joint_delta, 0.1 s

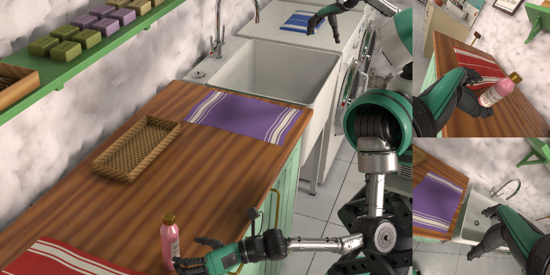R joints 100 60 -54 117 -103 101 -130, 462 -219 305, 1 0 -100, 100 0 1, 96, tips 15 -12 123, 21 106 124, 4 106 125, -13 107 122, -28 104 102. L joints -16 20 74 100 59 -39 52, 268 753 82, 95 8 -30, 9 -100 1, 76, tips 15 -1 124, 21 -91 125, 4 -93 125, -12 -93 122, -28 -95 107. Torso joints 248. Base. Camera -406 1486 1070, 54 -64 -54, -77 -64 0

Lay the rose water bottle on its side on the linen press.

R500501500500500500500500t500500500 L541527466473442506533494t500492501i500501501m500504500r500502500l500502501 B500500500
